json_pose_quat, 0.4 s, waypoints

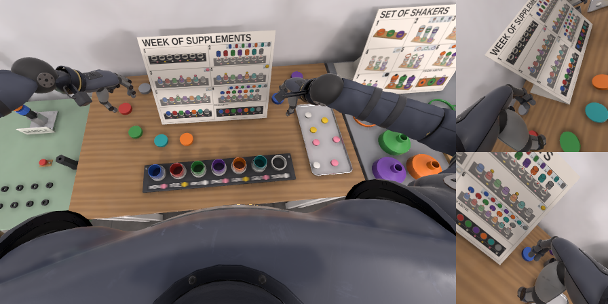R 485 -247 110, 0 0 -100, 100 6 0, 58, tips 15 10 125, 24 83 125, 7 83 125, -10 40 66, -21 39 59. L 520 300 153, 0 0 -100, -77 64 0, 58, tips 15 -10 124, 24 -83 126, 6 -83 125, -10 -40 66, -21 -39 60. Base. Head -6 69. Camera 106 -6 675, 36 -4 -93, -10 -100 0
{"right": {"position": [0.485, -0.247, 0.110], "rotation": [0.001, -0.686, -0.728, 0.001], "gripper": 0.058, "thumb": [0.015, 0.010, 0.125], "index": [0.024, 0.083, 0.125], "middle": [0.007, 0.083, 0.125], "ring": [-0.010, 0.040, 0.066], "little": [-0.021, 0.039, 0.059]}, "left": {"position": [0.520, 0.300, 0.153], "rotation": [0.001, 0.422, -0.907, 0.000], "gripper": 0.058, "thumb": [0.015, -0.010, 0.124], "index": [0.024, -0.083, 0.126], "middle": [0.006, -0.083, 0.125], "ring": [-0.010, -0.040, 0.066], "little": [-0.021, -0.039, 0.060]}, "base": [0.000, 0.000, 0.000], "head": [-0.099, 1.200]}

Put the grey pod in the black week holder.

{"right": {"position": [0.596, -0.359, 0.078], "rotation": [0.001, -0.661, -0.751, 0.000], "thumb": [0.015, 0.009, 0.125], "index": [0.024, 0.082, 0.125]}, "left": {"little": [-0.021, -0.040, 0.059]}, "head": [-0.098, 1.199]}
